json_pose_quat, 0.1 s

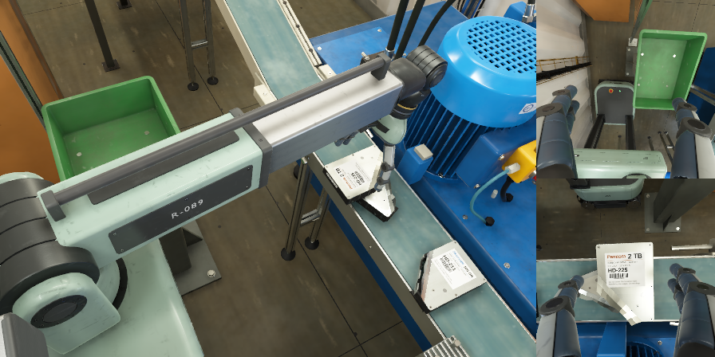R 134 -758 815, -1 28 -96, 100 2 0, 120, tips 0 -69 147, 12 68 148, -12 68 148. L 532 -97 1065, 0 0 -100, 0 -100 0, 126, tips 0 75 145, 12 -74 147, -12 -74 147. Camera -241 -299 1523, 49 -29 -82, -45 -89 5
{"right": {"position": [0.134, -0.758, 0.815], "rotation": [0.103, -0.691, -0.708, -0.099], "gripper": 0.120, "thumb": [0.000, -0.069, 0.147], "index": [0.012, 0.068, 0.148], "middle": [-0.012, 0.068, 0.148]}, "left": {"position": [0.532, -0.097, 1.065], "rotation": [0.001, -1.000, 0.000, 0.000], "gripper": 0.126, "thumb": [0.000, 0.075, 0.145], "index": [0.012, -0.074, 0.147], "middle": [-0.012, -0.074, 0.147]}}

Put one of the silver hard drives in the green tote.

{"right": {"position": [0.134, -0.763, 0.786], "rotation": [0.103, -0.696, -0.704, -0.097], "gripper": 0.114, "thumb": [0.000, -0.062, 0.148], "index": [0.012, 0.062, 0.149], "middle": [-0.012, 0.062, 0.149]}, "left": {"rotation": [0.000, -1.000, 0.000, 0.000]}}
